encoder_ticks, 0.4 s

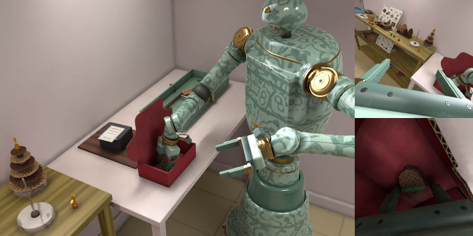R joints 43 13 -48 79 58 -105 69, 538 -118 24, 25 -3 -97, -9 99 -6, 69. L joints 38 85 -44 131 32 -26 -112, 500 283 324, 86 -42 -31, -42 -91 6, 110. Torso joints 368. Base. Camera 977 1037 1048, -34 -77 -54, -90 43 -4
2540,2200,1498,2942,2702,854,2834,69,2486,3016,1549,3541,2411,1755,775,110,368,0,0,2048

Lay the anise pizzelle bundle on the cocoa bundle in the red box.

2527,2228,1521,3042,2761,762,2875,83,2485,3017,1549,3543,2409,1755,778,110,368,0,0,2048
